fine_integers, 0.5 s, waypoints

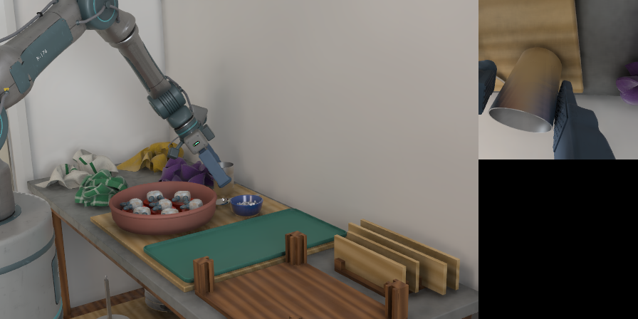R 653 378 51, 53 -15 -84, 26 97 -1, 66. Base. Camera 49 -1374 622, 33 90 -28, 93 -36 -4
65303,37813,5134,3345,25452,-1077,6640,0,0,0

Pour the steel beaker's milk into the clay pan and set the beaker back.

65292,37790,5154,3322,25491,-1080,4440,4,19,1
